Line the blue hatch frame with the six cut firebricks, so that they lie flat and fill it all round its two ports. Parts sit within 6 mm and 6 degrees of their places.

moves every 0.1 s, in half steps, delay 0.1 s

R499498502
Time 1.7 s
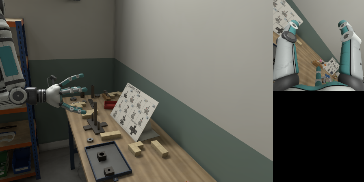C520 R444594479592507538539499408158t500410647i585472647m553573647r447573647l415472647e347504491

Ri502499499l498499499
Ri510497495l490497495
Ri519494489l481494489
Ri518494489l482494489
Ri516495489l484495489
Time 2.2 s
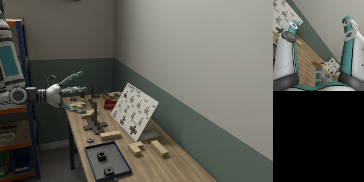C520 R444594479592507538539499408158t500410647i598468640m553573647r447573647l402468640e347504491

Ri511496491l489496491
Ri507498494l493498494
hold
hold
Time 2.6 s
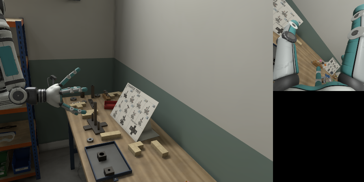C520 R444594479592507538539499408158t500410647i612464630m553573647r447573647l388464630e347504491

R499510515507494509500t500504500m498497500r502497500
R500526539517486523500t500507500m496494500r504494500
R500538558525482535500t500510500m494492500r506492500
R497544565527482542500t500510500m494492500r506492500
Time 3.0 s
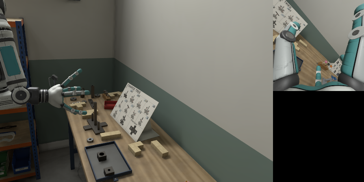C520 R444598484588514545544512411152t500416647i612464629m549568647r451568647l388464629e347504492

R491548565525482546500t500508500m494492500r506492500
R487550562524482550500t500506500m494492500r506492500
R484552560523486553500t500505500m494491500r506491500
R481554557519488556500t500506500m494491500r506491500
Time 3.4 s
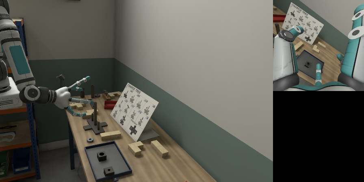C520 R442609498573532560545544422128t500426647i612464629m542558647r458558647l388464629e350504493

R476556553514492559500t500507500m494491500r506491500
R473556548511496562500t500507500m493491500r507491500
R474556541506500562500t500508500m493491500r507491500
R472556534501502560500t500508500m493491500r507491500
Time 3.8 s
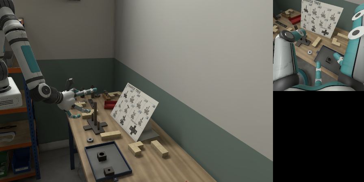C520 R435624510548556568519569430102t500436647i612464629m533545647r467545647l388464629e355505497

R473552526495508558500t500508500m493491500r507491500
R476550519489512558500t500508500m493491500r507491500
R479548511484516554500t500509500m497495500r503495500
R483544504482518549500t500510500m497496500r503496500
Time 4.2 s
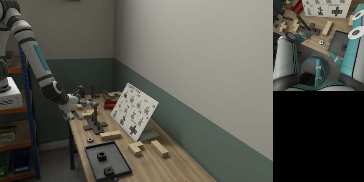C520 R430635514528573562489566426080t500445647i612464629m526536647r474536647l388464629e358506499

R489540500477522543500t500510500
R497536497475526538500t500506500
R504530495473528531500t500506500
R511526493472528524500t500504499i499500501m498497499r502497499l501500501
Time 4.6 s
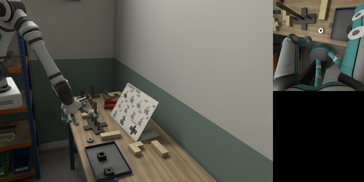C520 R429645513511590542455543422068t500457647i612464629m524534647r476534647l388464629e362508504

R520520493470530517500i501500500m500500499r500500499l499500500
R526516493470532510500
R534510496473534505500m501501500r499501500
R540506500477532500500t500499500
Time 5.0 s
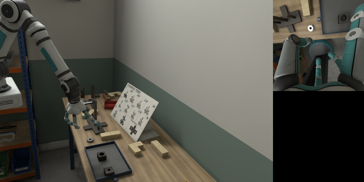C520 R435649511510597520434522428066t500459646i612464630m524533646r476533646l388464630e365509509

R545500506479532494500i501499499l499499499
R550496510481532488500
R551492519487530484500
R551490524492526482500
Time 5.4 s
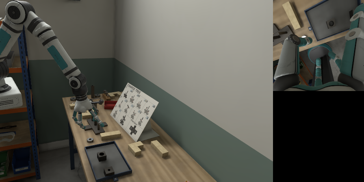C520 R444649512518598505422517440067t500459646i613463629m524533646r476533646l387463629e367509513

R538490519495518485500
hold
R500498500
hold
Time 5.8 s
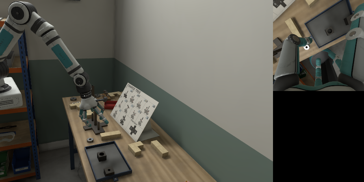C520 R451648515526597500418522447067t500458646i613463629m524533646r476533646l387463629e368510516

hold
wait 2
R494498498500502500500
hold
hold
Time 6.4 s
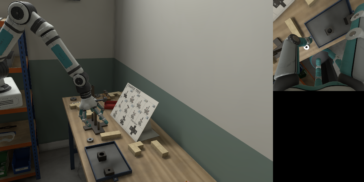C520 R451648515526597500417522448067t500458646i613463629m524533646r476533646l387463629e368510516

hold
B503498500
B510492500
B520484500
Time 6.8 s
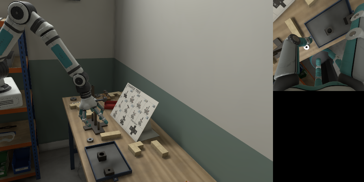C520 R451647515526597500417522448067t500458646i613463629m524533646r476533646l387463629e368510517

B530477500
B538471500
B544466500
B548462500
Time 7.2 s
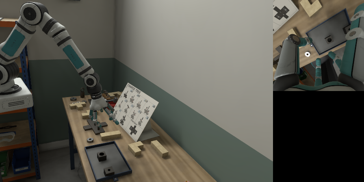C520 R468647515526597500417522448067t500458646i613463629m524533646r476533646l387463629e383510516

B549461500
B548463500
B545465500
B540469500
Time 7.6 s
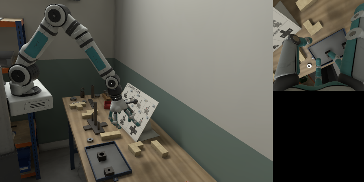C520 R498648515525597500417521448067t500458646i613463629m524533646r476533646l387463629e415510516

B533474500
B525481500
B515489500
hold
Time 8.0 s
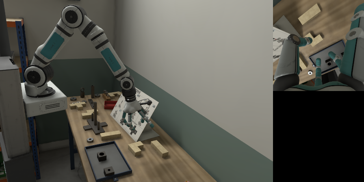C520 R512648514525597500417521448067t500458646i613463629m524533646r476533646l387463629e428510515

hold
hold
hold
hold
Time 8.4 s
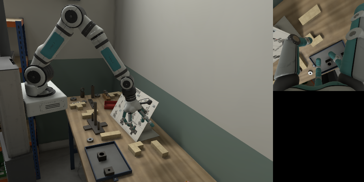C520 R512647514526597500417522448067t500458646i613463629m524533646r476533646l387463629e429510516

hold
R498498499
hold
hold
hold
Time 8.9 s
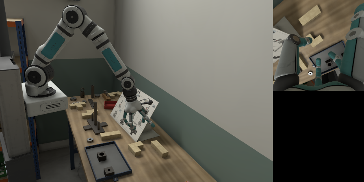C520 R512648514526597500417522448067t500458646i613463629m524533646r476533646l387463629e430510516

R498500499
R498510499e500512500
R498528499e500530500
R498544499e502544501
R498550499e504548500
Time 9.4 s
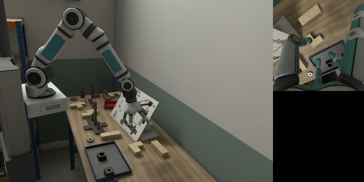C520 R512651514525597500417522448067t500458646i613463629m524533646r476533646l387463629e430513516

R498550499e504546500
R498542499e502544501
R498530499e494538500
Re491522501
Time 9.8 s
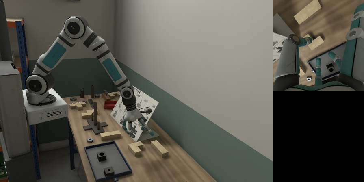C520 R512662514525597500417522448067t500458646i613463629m524533646r476533646l387463629e430525516

R496502499
hold
R498500499
hold
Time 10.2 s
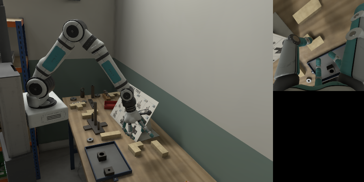C520 R512663514526597500417522448067t500458646i613463629m524533646r476533646l387463629e430526516

R498502499
R499528502500500511500
R502560505500500522500
R506580507499500530500
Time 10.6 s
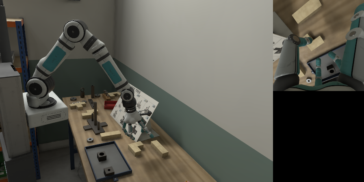C520 R512668515520598500416517448067t500458646i613463629m524533646r476533646l387463629e436530516

R504584506501500532500
R501576503502500524500
R498562499502500511500
R496546499500500504500
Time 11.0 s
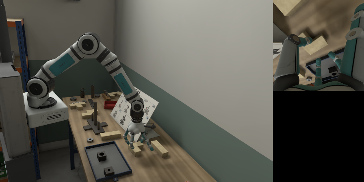C520 R513683516502600500415501448067t500458646i613463629m524533646r476533646l387463629e447541516

R497534501
R499518502
R498506499
hold
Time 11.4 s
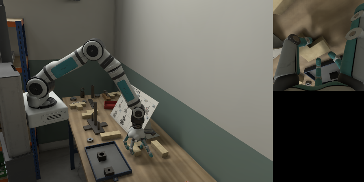C520 R513691516499600500415500448067t500458646i613463629m524533646r476533646l387463629e452547516

Rm500499500
Rt500504500m498497500r503497500
hold
Rt500504500m497497500r503496500
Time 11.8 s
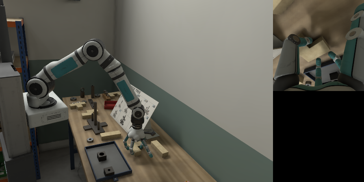C520 R513691516500600500414500448063t500461646i613463629m523532646r477532646l387463629e452547516

Rt500504500m497497500r502496500
Rt500504500m497497500r502496500
Rt500504500m498496500r502496500
Rt500504500m498496500r503497500
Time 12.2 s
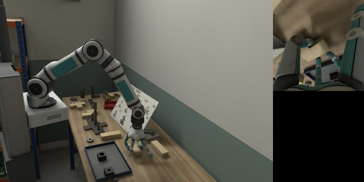C520 R513691516500600500414500448053t500466646i613463629m520528646r480528646l387463629e452547516

Rt500504500m498496500r503497500
Rt500504500m497497500r503497500
Rt500499500m500501500r501499500
Rt500507497i499501501m496495497r503495497l501501501
Rt500516493i496502504m492488494r508488494l504502504
Rt500523489i493502506m489484491r511484491l507502506
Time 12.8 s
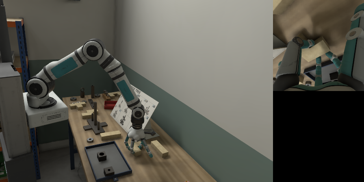C520 R513691516500600500414500448046t500468646i613463629m518525646r483525646l387463629e452547516

Rm490485492l506502505
Ri494502505m490484492r510484491l506502505
Ri494502505m491484492l506502505
Ri494502505r509483491l506502505
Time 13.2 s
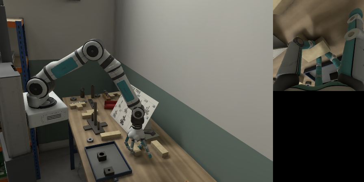C520 R513692516500600500414500448042t500471646i605466636m516524645r484524646l395466636e452547516

hold
hold
hold
R499496502
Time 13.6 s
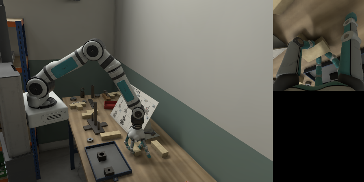C520 R513692516500600500415500448042t500471646i600467640m516524645r484524646l400468640e452547516

hold
Rm492484493r508483492
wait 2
R489474494500498500500
R483452489500490500500
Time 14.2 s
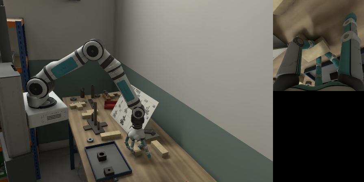C520 R513691516499600500415500448042t500470646i600467640m516524646r484524646l400468640e451546516

R478448485501468498500
R472458483501446498500
R472468483499436497500
R473474486499434497500m493483492r507482491
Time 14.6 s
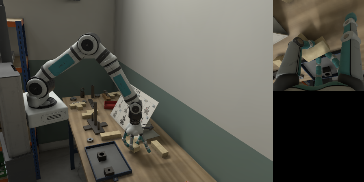C520 R509682513501600500428501430042t500470646i600467640m516524646r484524646l400468640e446539515

R473478486500434496500
R475482488498434495500
R477490498497434497500
R482500508498434499500
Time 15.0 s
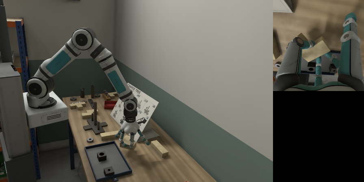C520 R503678510504600500476501403042t500470646i600467640m516524646r483524646l400468640e439533514

R487504518498436499500
R488504521498436499500
R484498520498434499500
R479494516496434499500m494483493
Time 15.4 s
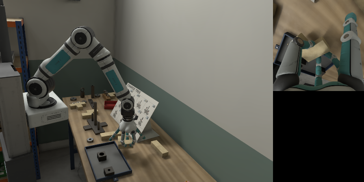C520 R501679514505600500518499402042t500470646i600467640m516524646r483524646l400468640e439533515

R477488515497434497500
R476486512497434497500
R475488510496434499500
R473488509496434500500
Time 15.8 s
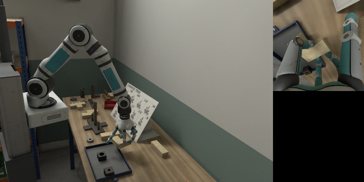C520 R496677517507600500567496426042t500470646i600467640m516524646r483524646l400468640e435529517

R473488509496436500500
R473488509495436502500
R470490510496434505500
R470492510496434505500
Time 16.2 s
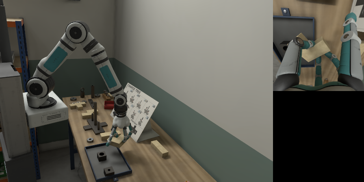C520 R491675519506600500592494460042t500470646i600467640m516524646r484524646l400468640e432527518

R470494512496434505500
R467498513498434506500t500522489m495483493r506482492
R466502517498436506500
R464508516498438506500
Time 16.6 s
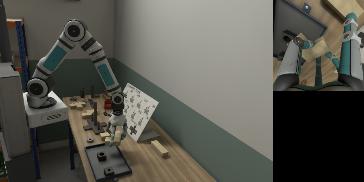C520 R485675522503600500600497509042t500470646i600467640m516524646r483524646l400468640e429525519

R468518516499454504500
R474524514499476502500
R485516507500490500500
hold
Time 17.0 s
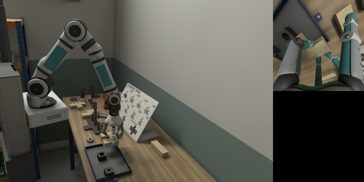C520 R478679526500600499591500542042t500470646i600467640m516524646r483523646l400468640e430526521

hold
hold
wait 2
R499500497
Rm496482492r505481491
